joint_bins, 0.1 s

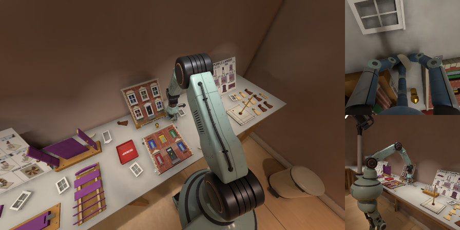R joints 11 49 94 2 33 -150, 527 -100 19, 1 1 -100, -74 67 0, 20, tips 0 -15 147, 22 12 147, -12 6 147. Torso joints 318. Base. Camera 35 173 745, 55 -31 -78, -49 -87 0

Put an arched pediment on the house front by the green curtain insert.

128 123 131 128 130 140 29 128 128 128 128 128 128 128 128 128 128 128 128 128
